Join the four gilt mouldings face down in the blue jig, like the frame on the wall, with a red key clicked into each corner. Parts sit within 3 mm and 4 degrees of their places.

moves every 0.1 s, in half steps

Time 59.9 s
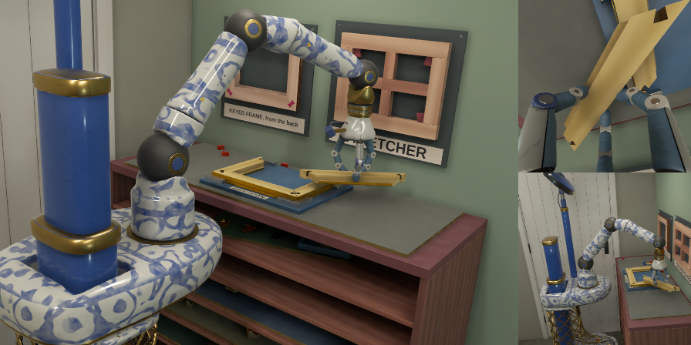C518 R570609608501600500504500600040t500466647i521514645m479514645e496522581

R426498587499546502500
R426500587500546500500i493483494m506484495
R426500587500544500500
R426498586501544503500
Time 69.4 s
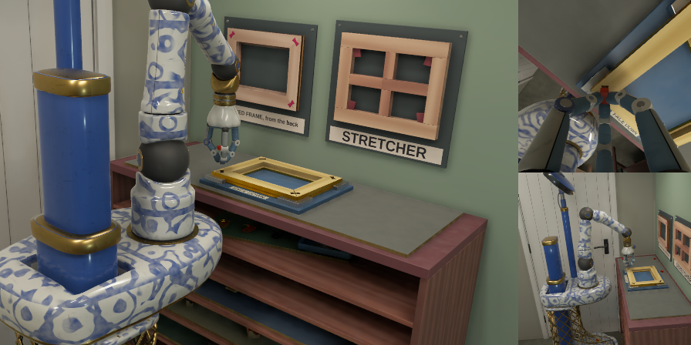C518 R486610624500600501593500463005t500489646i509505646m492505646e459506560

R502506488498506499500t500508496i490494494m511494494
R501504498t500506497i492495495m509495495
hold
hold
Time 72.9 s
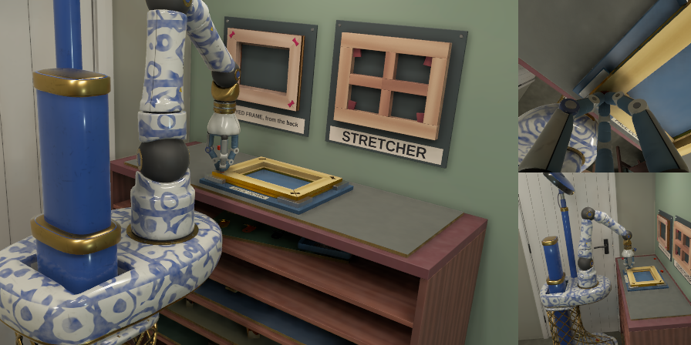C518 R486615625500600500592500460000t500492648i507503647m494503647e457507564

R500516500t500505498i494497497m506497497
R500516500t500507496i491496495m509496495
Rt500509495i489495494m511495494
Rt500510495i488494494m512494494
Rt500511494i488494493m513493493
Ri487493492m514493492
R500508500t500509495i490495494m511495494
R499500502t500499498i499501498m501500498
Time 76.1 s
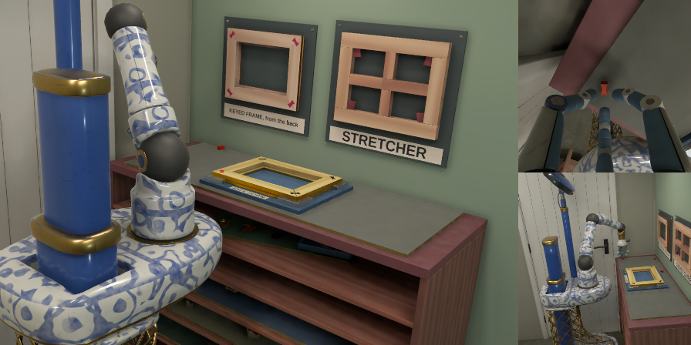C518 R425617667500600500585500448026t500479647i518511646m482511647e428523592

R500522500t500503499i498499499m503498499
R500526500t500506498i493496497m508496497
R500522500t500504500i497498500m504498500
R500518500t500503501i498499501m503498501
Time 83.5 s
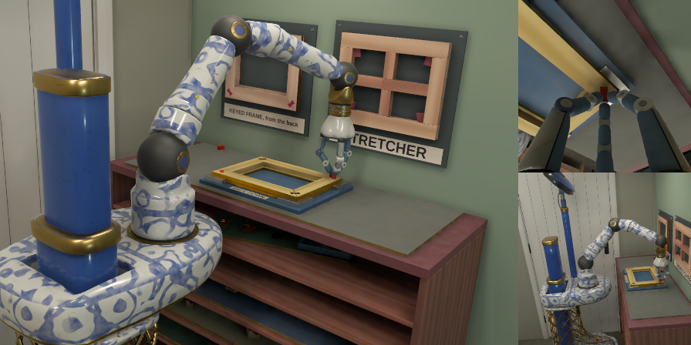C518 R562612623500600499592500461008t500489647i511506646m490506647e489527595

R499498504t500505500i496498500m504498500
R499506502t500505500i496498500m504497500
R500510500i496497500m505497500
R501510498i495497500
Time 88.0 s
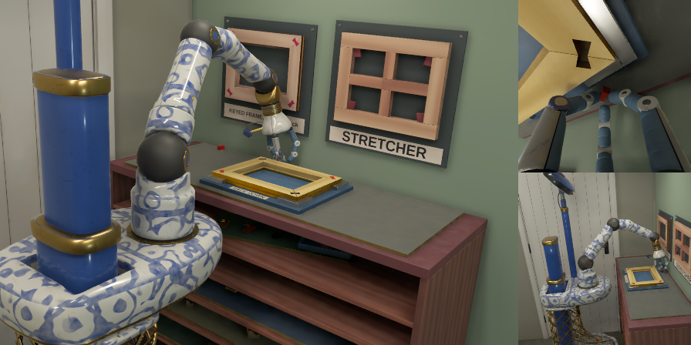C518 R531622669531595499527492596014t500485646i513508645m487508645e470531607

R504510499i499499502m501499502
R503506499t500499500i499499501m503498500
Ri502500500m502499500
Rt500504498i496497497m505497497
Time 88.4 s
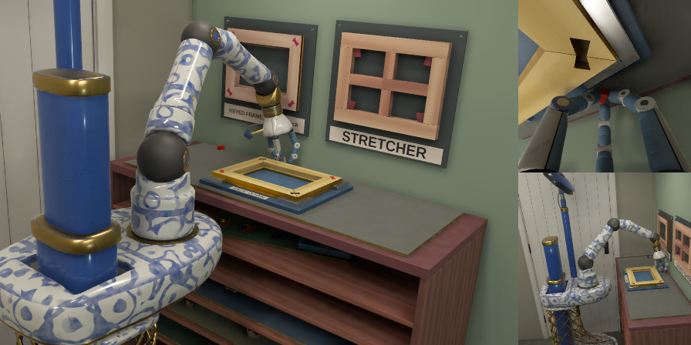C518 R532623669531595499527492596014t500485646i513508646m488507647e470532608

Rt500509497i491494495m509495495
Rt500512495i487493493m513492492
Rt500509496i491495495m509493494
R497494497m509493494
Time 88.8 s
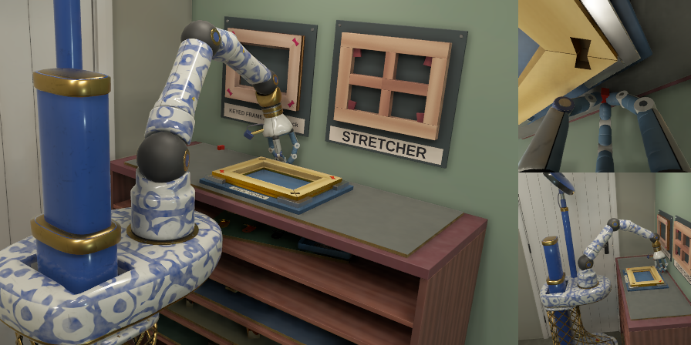C518 R532622669531595499527492596006t500488646i509506644m492506644e470532608

R494486494t500509495i492494495m510492494
R492474487t500506497i496496498m502497499
R488462484m501497499
R483456488500496500500i496496498
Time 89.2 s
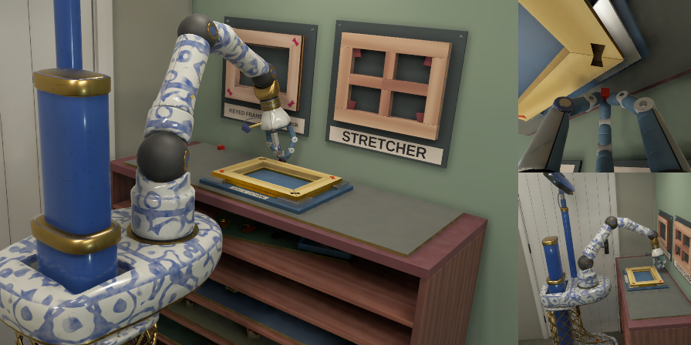C518 R530616666531595499526492596005t500489645i509507645m493505644e468528604

R476456490500492500500i496495497
R459468485498488499500
R442480479498482499500
R441490481499482502500
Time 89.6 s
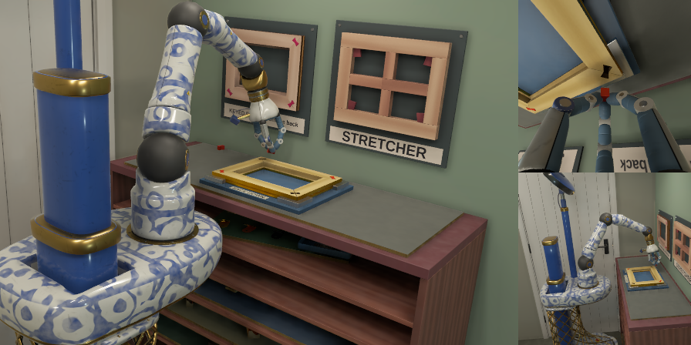C518 R519610663531595503515492598005t500488645i509506644m493504644e464521596

R452496485499486502500t500507497i495494497
R473502493500490500500t500506497i496494497m500498500
hold
R499502502
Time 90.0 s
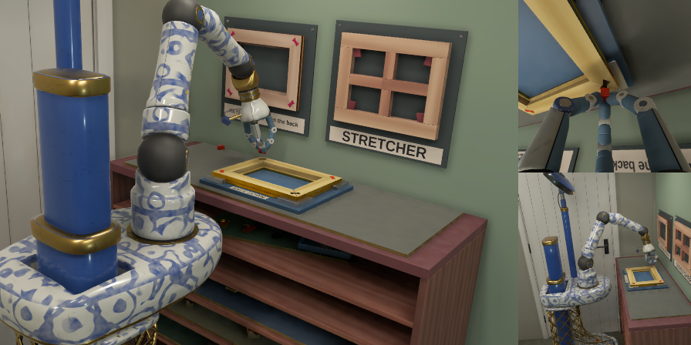C518 R514610661531595505510492599005t500488646i509506645m493504644e461518592

hold
hold
hold
R499504497507510490500
R497510495514518482500
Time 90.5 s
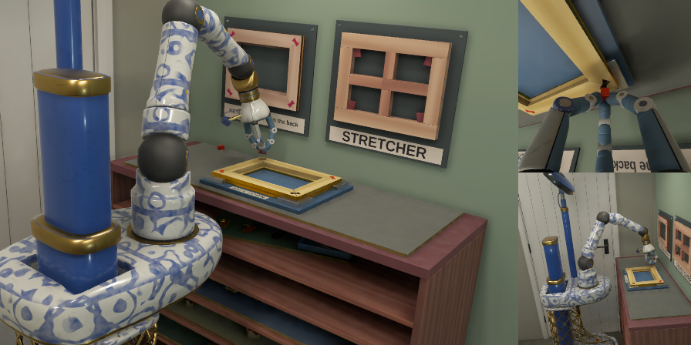C518 R515611661534594506513490599005t500488646i509506645m493504644e460518592

R497512495515518480500t500508496i495493496m500499500
R499514497514516483500
R498512499507510490500
R500508500
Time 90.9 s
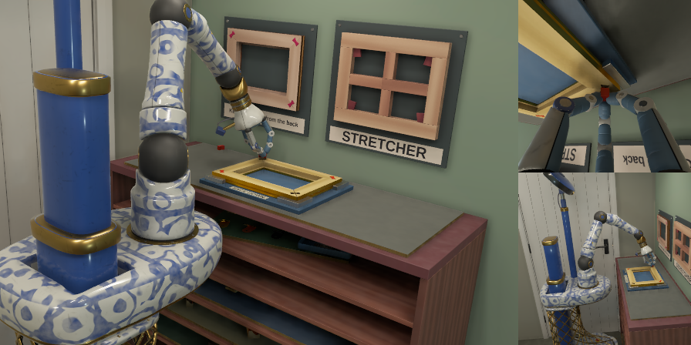C518 R514613661546588510522478595004t500489646i509506644m493504644e454518592

R500508500
R500508500t500506497i497495497m499500500
Rt500502499i499498499
R500502500t500499500i501500500
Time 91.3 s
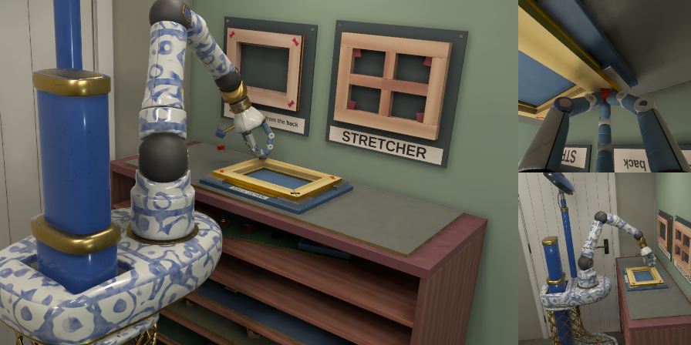C518 R514615661546588509522478595005t500488646i510506645m493504644e454518593

Ri501500500m499501500
Rt500498500i502501500m498501500
Rt500498500
Rt500498500
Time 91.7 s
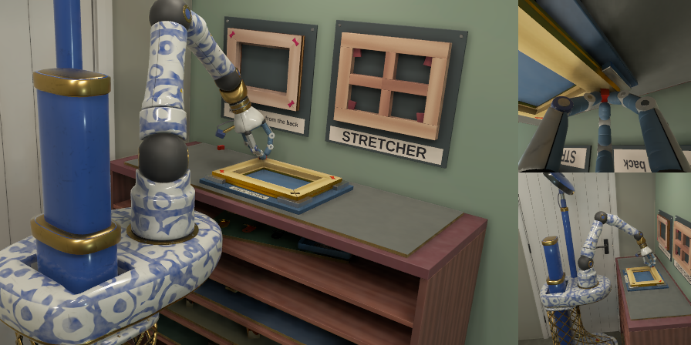C518 R514615661546588509522478595009t500487646i512507645m492505644e454518593

Rt500498500m499501501
Rm499501500
Rt500498500i499499500
hold
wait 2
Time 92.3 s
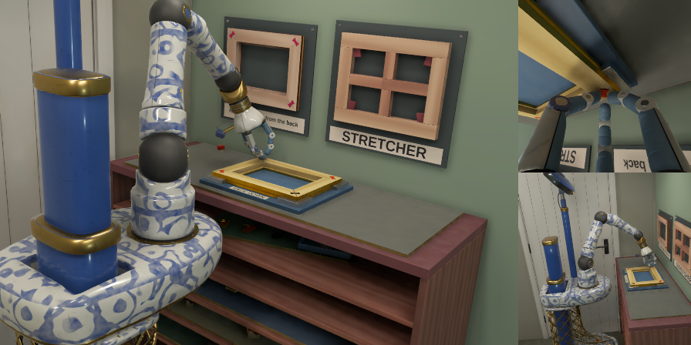C518 R514615661546588509522478595011t500485645i511507645m491506644e454518593

R501498498498500506500t500502502i499499502m499500503
R503494499496500520500t500502501
R504494499495500528500t500503501m500499502
R504498499494500532500t500505500i496498500m503498500
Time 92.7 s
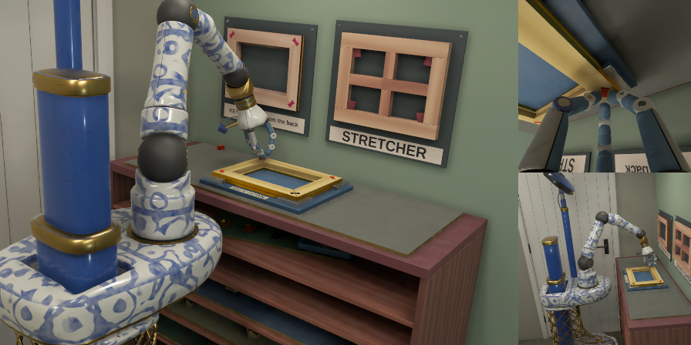C518 R514614661535593507524484596010t500486646i511506647m489506647e459518592

R502500501492500531500t500505500i496497500m504498500
R502498501492500531500t500505500i496497500m504498500
R502498501494500532500t500505500i496497500m504498500
R503498499494500532500t500505500i496498500m504498500
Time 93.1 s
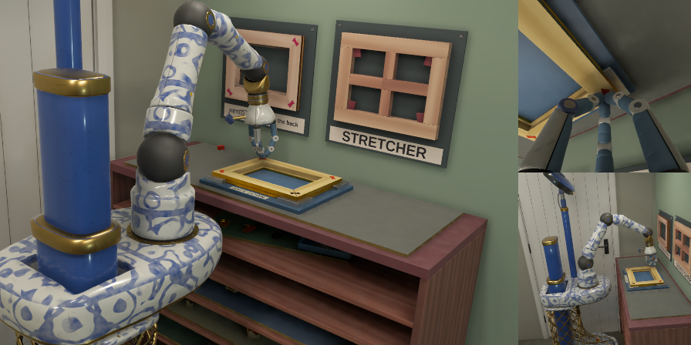C518 R514614661512599502527495596001t500492647i507504647m493504647e468520595

R503500499496500524500t500504498i494497497m505497497
R502504501498500512500t500505497i493496496m507496496
R500508500t500505497i493496496m507496496
R500510500
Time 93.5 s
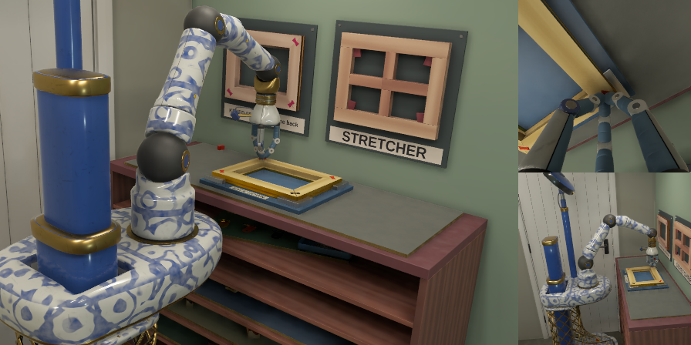C518 R514615661501600500527500596000t500493647i506503647m493504647e473523597

R501512498
R500516500
R500516500t500507497i491495496m508495496
Ri491495495m509495495
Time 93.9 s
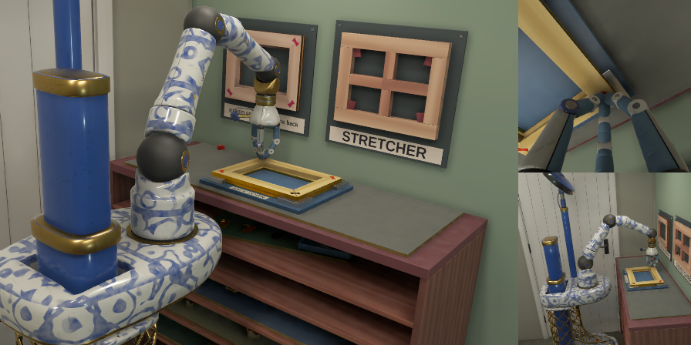C518 R514615661501600500527500596000t500493647i506503647m494503647e473523597

R501516498
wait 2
R500508500t500505497i493496496m507496496
R500498500t500498498i500500498m500500498
R497482503t500489500i509505500m491505500
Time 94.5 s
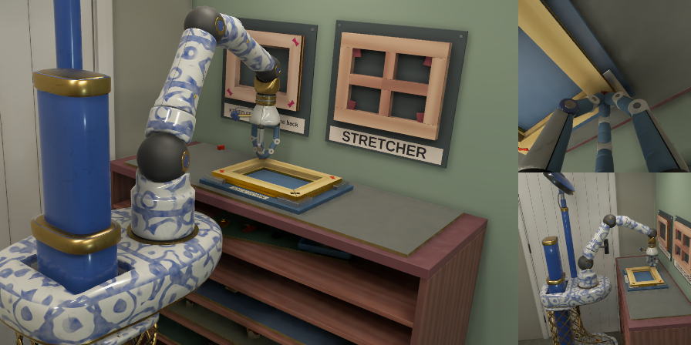C518 R514615661500600500527500596000t500491646i507504646m493504646e473523597

R493466510503498497500t500487500i512507500m488507500
R476466530507492492500
R456476553509488484500
R441488573513484479500e451502514
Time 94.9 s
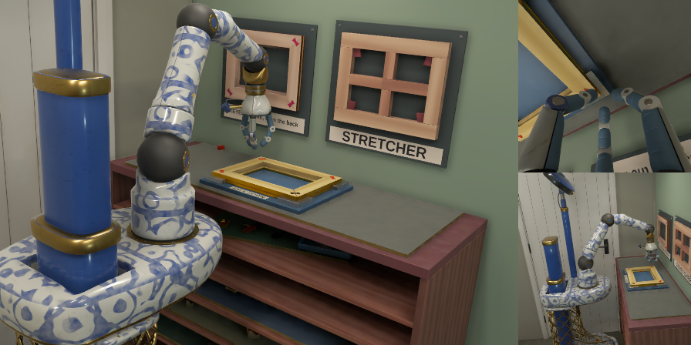C518 R507608670509599506520493598025t500479647i518510647m482510647e469521596

R433498585514482475500
R429502589516480471500
R427502590516480471500
R428500588513482473500
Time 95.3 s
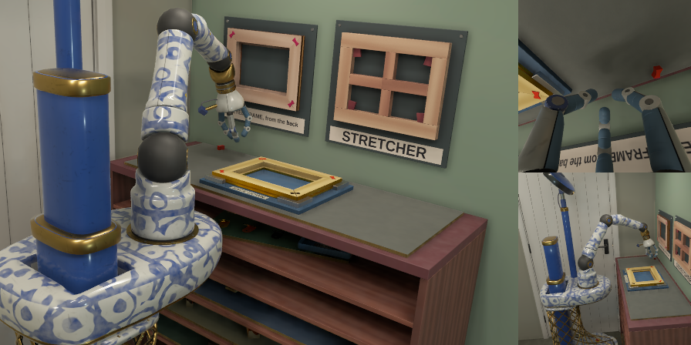C518 R492608690527594518502480598026t500479647i518510647m482510647e457525602

R429502589514482471500
R436510582513482473500
R444516570510484476500
R463528549507490483500
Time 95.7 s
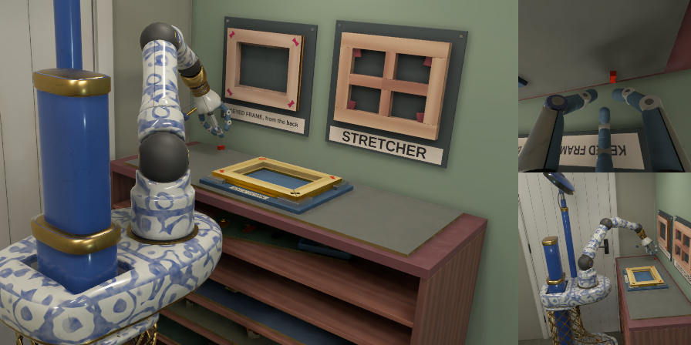C518 R478611707542586529486474596026t500479647i518511647m482511647e445534610

R483534526505496491500
R497526510
R501518503
hold
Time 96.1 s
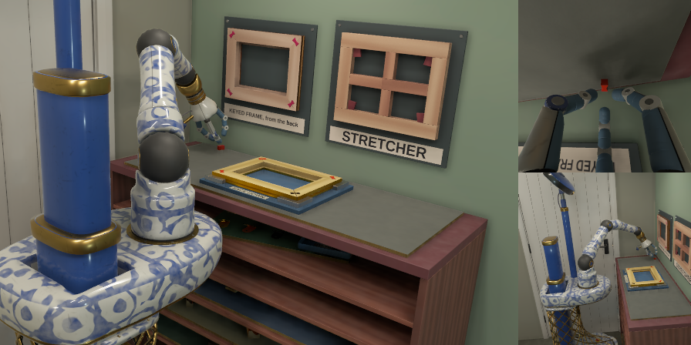C518 R478616710544584531484473595026t500479647i518511647m482511647e442538613

hold
R500500500
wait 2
R504506501
R508514502t500503500i497498500m503499500
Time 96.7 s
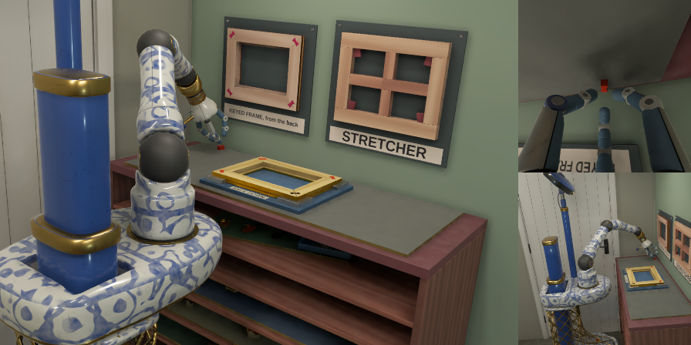C518 R478616710543584531484473595026t500479647i518511647m482511647e442539613

R509520505500498500500t500503499i495497498m504498498
R510522507t500502500i498499500m502499500
R510520507t500505500i495497500m504497500
R508514507m503498501
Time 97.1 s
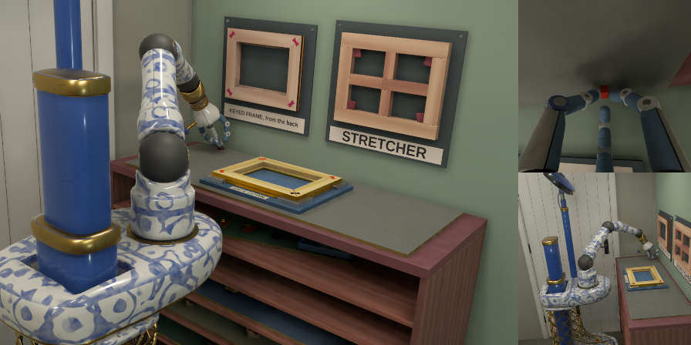C518 R480621711543584531484473595019t500482646i515509647m484509646e443541615

R505508504t500505500i496498500m504498500
R504504501t500505500i495497500m505497500
Rt500505500i495497500m505497500
Rt500499500i500499500
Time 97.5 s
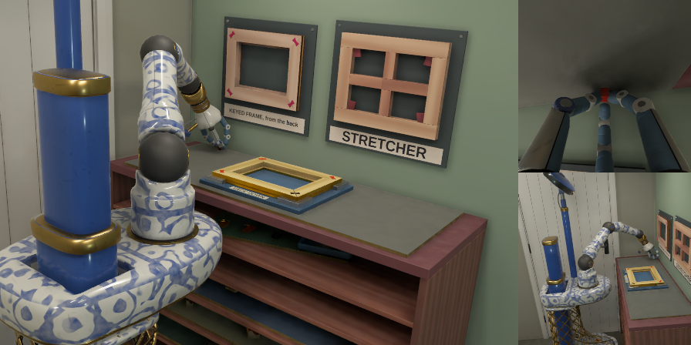C518 R481622712543584532483473595008t500488647i510507648m490506647e444542616

Rt500499500m505497500
Rm503498500
R500498500t500507497i492495496m505498497
R497492497t500508497i490494495m507496495
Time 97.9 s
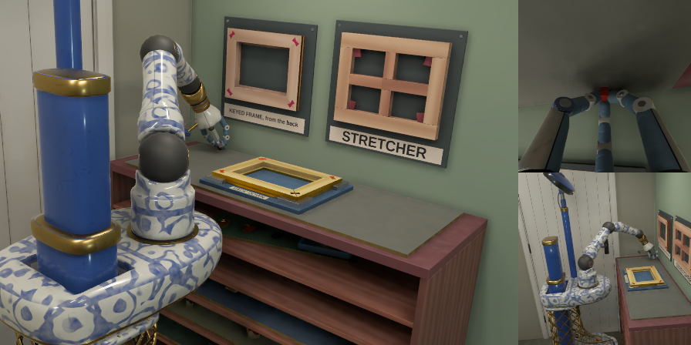C518 R481622712543584532483473595007t500487647i511506647m492504647e444542616

R496484494t500508497i490494495
R496470492t500507497i491493495
R497458491500502500500t500508496i490492494m506497496
R503454484503510505500
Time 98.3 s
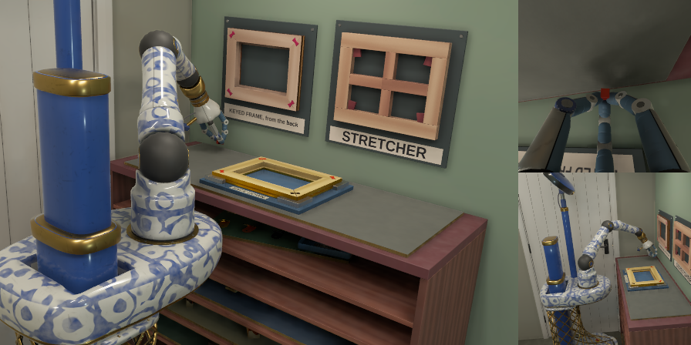C518 R480616710543584532484473595003t500489646i509506646m495503645e443539614

R512458475505518512500
R524470453509534524500
R532484435513548531500
R537494426514554534500t500508496i489491493
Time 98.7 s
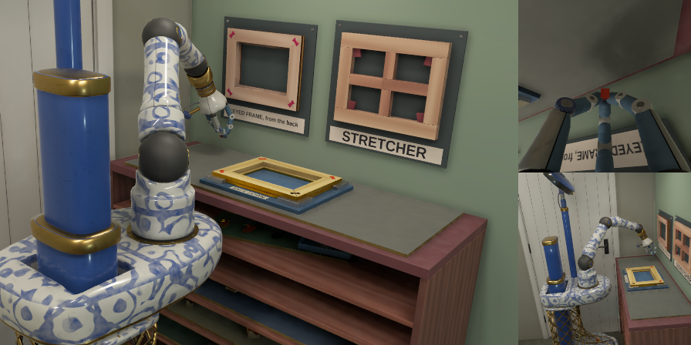C518 R484610700536589528512465593002t500489646i509506646m495503645e447530606

R537498424512558535500t500509496i488490493m507496496
R537498424507560536500t500511495i487489492m508495495
R539498424506560533500t500511494i487489491m509495494
R537498424504560533500
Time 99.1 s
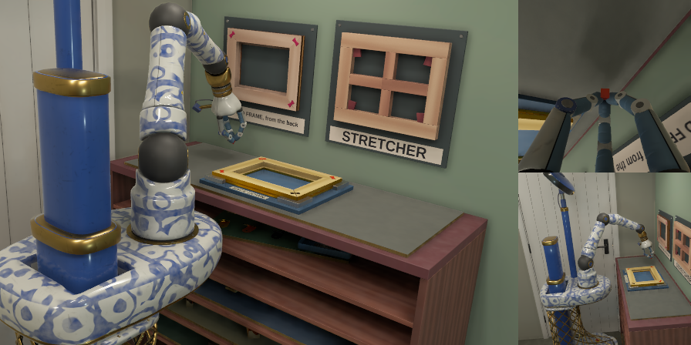C518 R492610683523595522560468573002t500490646i508506647m495503645e453521597

R537498424502562532500e519478468
R540500422500562532500i487488491m508495495
R538500422499562529500
R538498422495564528500
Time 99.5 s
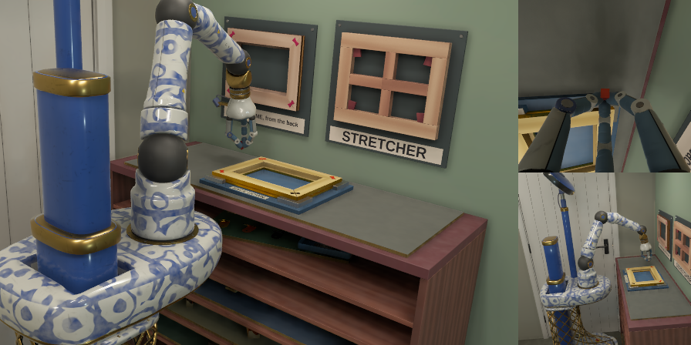C518 R500610666509598517593486535002t500490646i508506647m495503645e458516590

R535498423493564527500
R537500424490564526500
R538500422488564525500
R536500421486562525500
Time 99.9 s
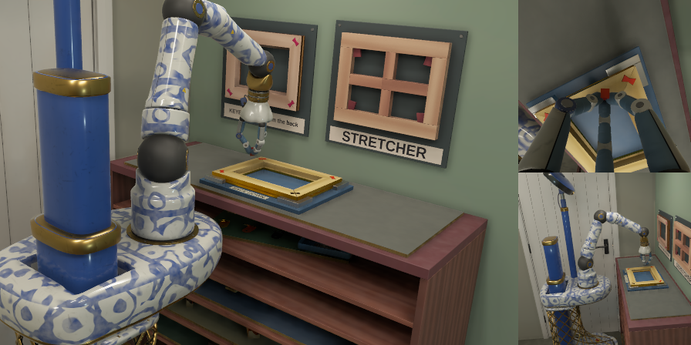C518 R508610648495599509599506486002t500490646i508506647m495503645e463514585

R535500419484562524500t500508496i491490493m504498498
R536500421483562522500t500509495i490489492m505497497
R538500422481564521500t500510495i488488491m506497496
R538500422477562520500t500509495i490488492m505498497
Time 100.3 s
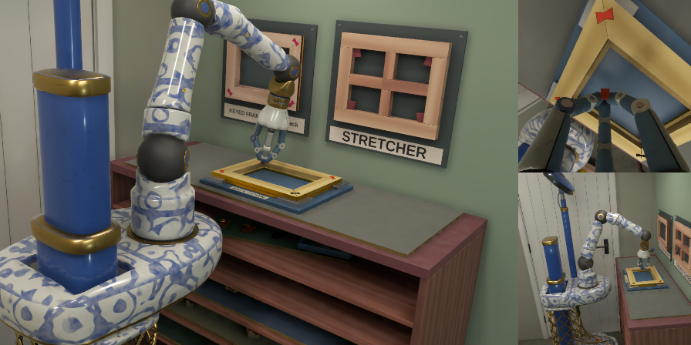C518 R515610630480598503578518440002t500489646i508506646m495503645e468514584

R536500421475562519500t500509496i491489493m503499498
R536500421471560518500t500510495i490488492m504498497e524516524
R536500421470560516500t500511495i488488491m506497497
R535502423468560515500t500512494i487487490m507496496
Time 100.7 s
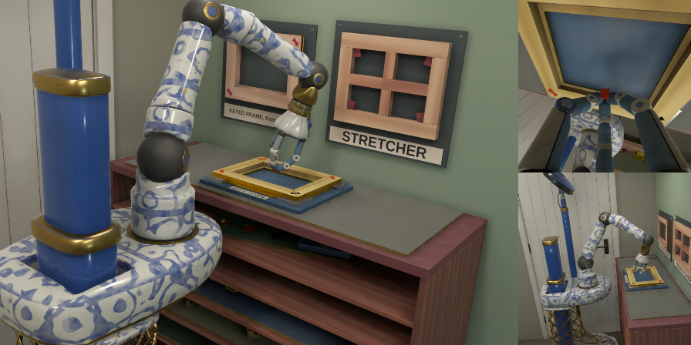C518 R523609612467594497538510408002t500489646i508505646m495503645e474517588

R536502419466558514500t500510495i489488492m505498498
R536502421464556514500t500509495i490489492m504498498
R535500425464554514500t500510495i489488492
R529500436468546509500t500512494i488487491m506497497
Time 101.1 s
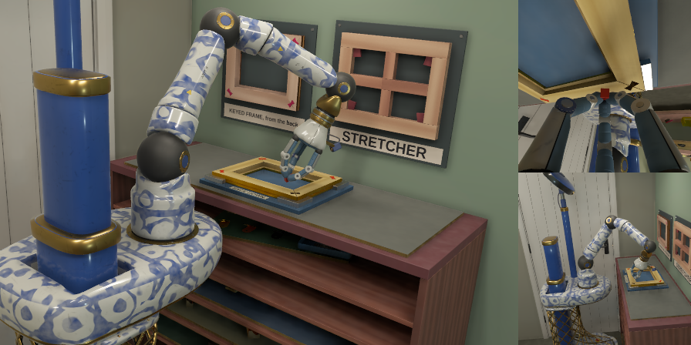C518 R530609594453588490495486401002t500489646i508506646m495503645e484524594

R522502450473534506500t500509495i491489493m503499498
R512504470484520505500
R506506487493508502500
hold
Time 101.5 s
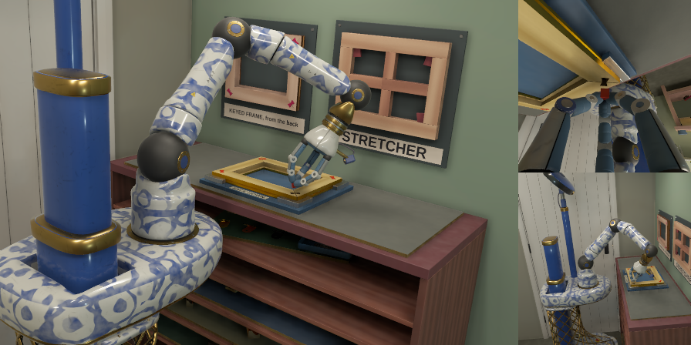C518 R533610587448585488478473406002t500489646i509506646m495503645e489528596

hold
hold
R502504501499502508500
R502510501499506516500
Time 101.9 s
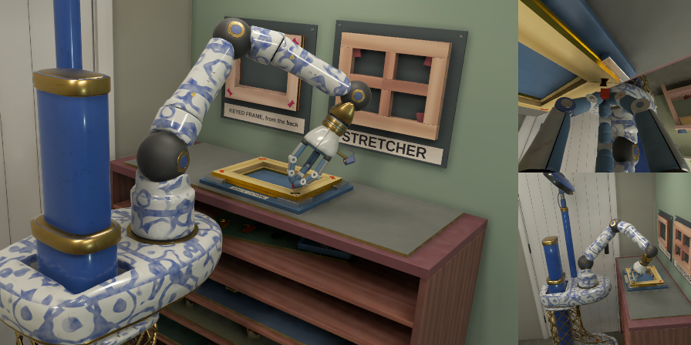C518 R533610587446583488478472406002t500489646i509506646m495503645e491529597

R504514501501508517500
R502514501501506515500
R500512500
R500508500
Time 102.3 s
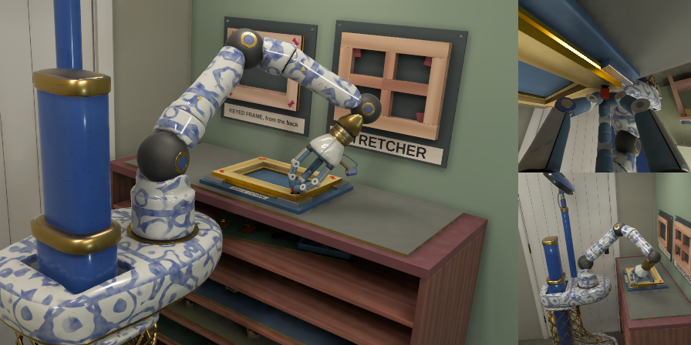C518 R533613587437577490478470407002t500489646i509506646m495503645e497534598

R500506500
R500508500t500507497i493492495m502499499
Rt500502499i498497499m501500500
Rt500499500i501500500m499500500
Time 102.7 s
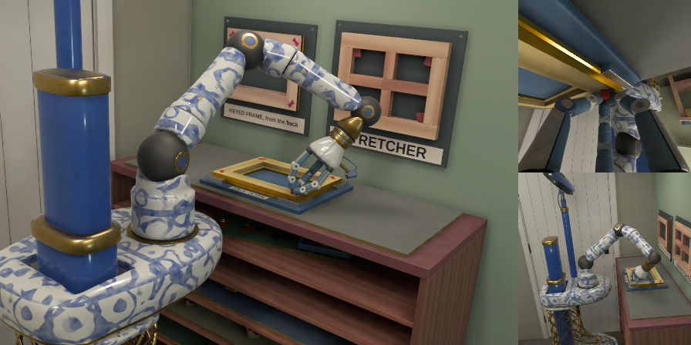C518 R533615587437577490478470407003t500489646i509506647m494503645e498535598

Rt500499500i501500500m499501500
Rt500498500i501501500m498501500
Rt500497500i502501499m497502500
Rt500494500i505502499m493504500
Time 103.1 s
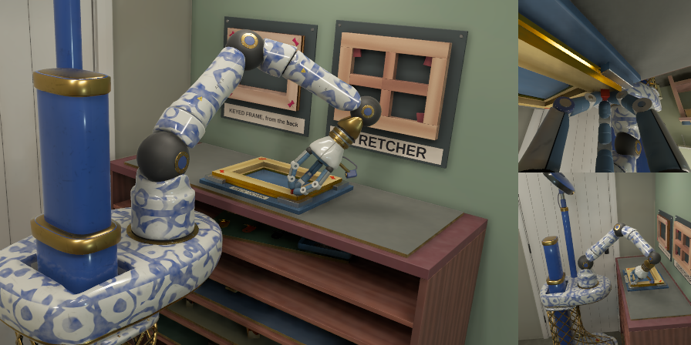C518 R533615587437577490478470407007t500487646i511507647m493504645e498535598

Rt500493500m493504501
Rt500493500
Rm496502501
Rt500495502
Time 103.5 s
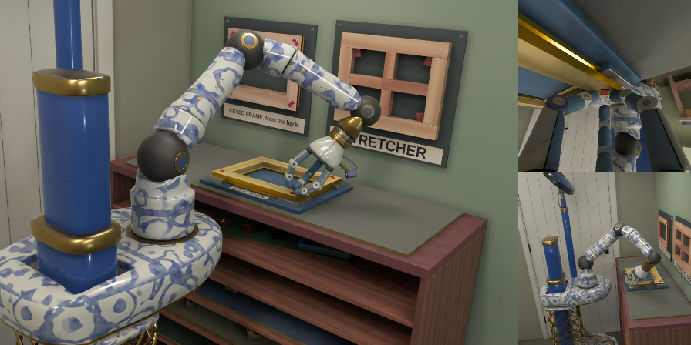C518 R533615587437577490478470407019t500482645i515509646m486508646e498535598

Rt500498501i499499500m501500500
Rt500503499i494496497m507496497
Rt500507497i489493494m512493494
Rt500509496i488493493m512493493
hold
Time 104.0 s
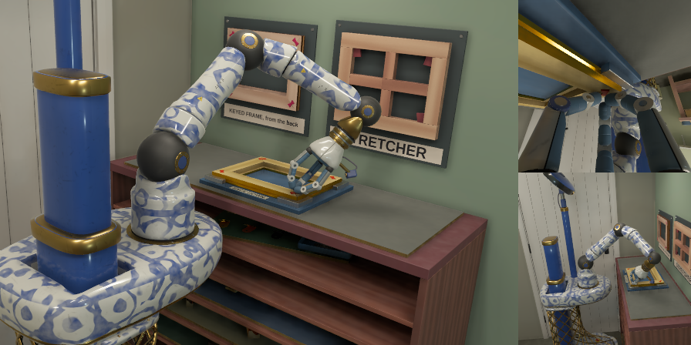C518 R533615587437577490478470407002t500488643i507503642m494503642e498535598

R500498500499500496500t500496504i504503505m496503505
R498494499502500486500t500496504i503503505m497503505
R496494499504500476500t500498503
R496496499505500470500t500503501i498499501m502499501
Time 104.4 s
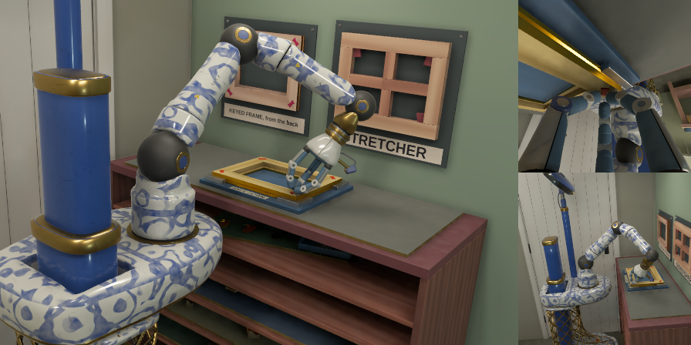C518 R533614587446583491475474407008t500485646i510506646m491505646e492530597

R498500499505500470500t500504500i496498500m504498500
R498498499503500470500t500504500i496498500m504498500e445466487
R497496501503500470500t500505500i496498500m504498500
R496498501505500470500i496498500
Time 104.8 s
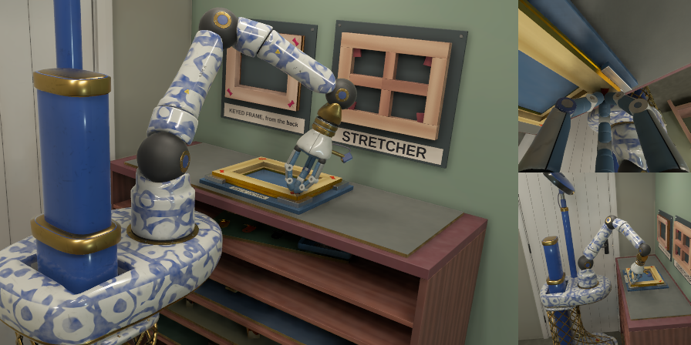C518 R533614587466594495469484406001t500490646i507504647m493504647e480522593

R498498499505500472500t500505500i499499499
R498496499503500472500t500501499i497498498m504498498
R497496501503498470500t500504498i493496496m508496496
R496496501503498470500
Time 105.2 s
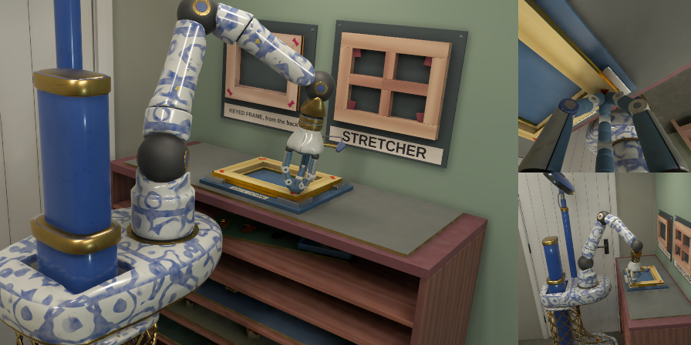C518 R533614587488599499467495406000t500492647i507504647m494504648e469515585

R496498499504500474500
R498504499502500486500t500504498
R500508500
R502510501
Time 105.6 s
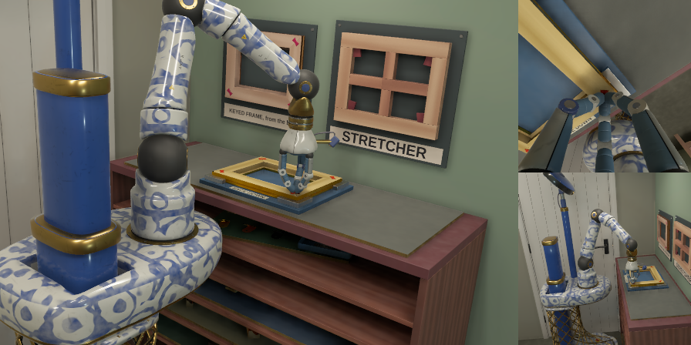C518 R533615587500600500467500406000t500492647i507503647m494503648e463512580

R500510500
R500514500
R500516500i494497497m506497497
hold
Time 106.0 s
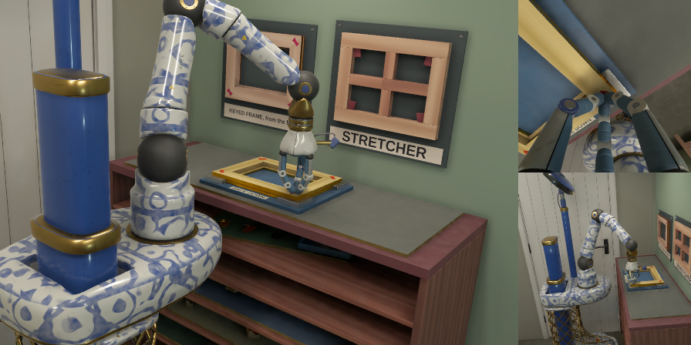C518 R533615587500600500467500406000t500491647i507502647m494502647e464512580

Rt500507497i491496495m509495495
Rt500511494i485493491m515492491
Rt500512494i483492490m516491490
R501512503t500510494i486493491m514493491
R501508503t500493500i502502499m498502499
R502496501500500500500t500469502i526516502m473516502
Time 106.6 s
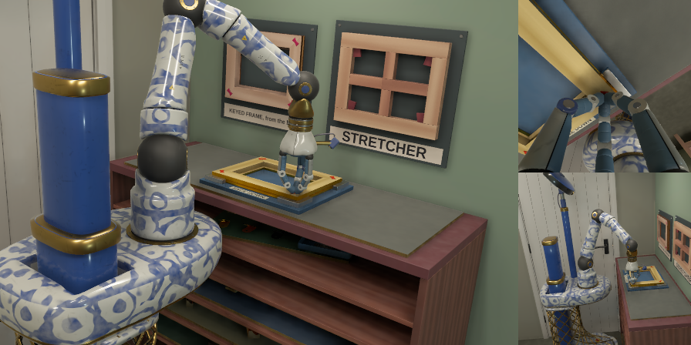C518 R533615587500600500467500406001t500489646i507503646m494503646e464512580

R500472500501500496500t500458501i538523501m466520501
R498446499502500492500i536522500m463521500
R498432499506500487500t500480498i522513498e453482456
R500428500509500484500e435496486
